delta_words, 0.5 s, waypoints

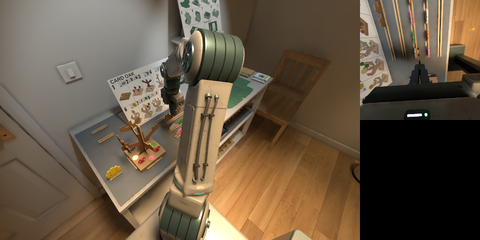R -36 517 589, 1 100 1, 71 0 -71, 4. Base. Camera 685, 0 70 71, 100 0 0

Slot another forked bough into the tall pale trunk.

R left 72 up 53 near 173 tipaway 0 close 4
